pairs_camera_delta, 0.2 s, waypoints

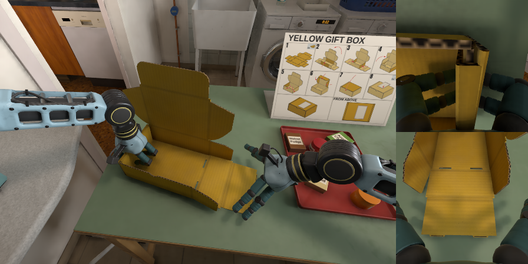R 120 125 496, -67 32 67, 31 -70 64, 112, tips 19 -95 113, 19 94 113, -19 93 114, -19 -95 113. L -191 92 592, 0 68 73, -95 -23 21, 4, tips 19 11 106, 19 -9 106, -19 -10 106, -19 10 106. Base. Head 2 47. Camera 492, 0 -68 -73

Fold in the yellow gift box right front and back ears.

R: position x=-19 y=+4 z=+4 rotation rx=-0.1 ry=+0.5 rz=+0.6 thumb thumb_x=+0 thumb_y=+1 thumb_z=+0 index index_x=+0 index_y=+1 index_z=+0 middle middle_x=+0 middle_y=+1 middle_z=-1 | L: position x=-1 y=+2 z=+2 rotation rx=-0.3 ry=-0.1 rz=-0.1 grip=-4 thumb thumb_x=+0 thumb_y=-5 thumb_z=-4 index index_x=+0 index_y=+10 index_z=-9 middle middle_x=+0 middle_y=+11 middle_z=-9 ring ring_x=+0 ring_y=-11 ring_z=-10 | base forward=+0 left=+0 turn_left=+0.0
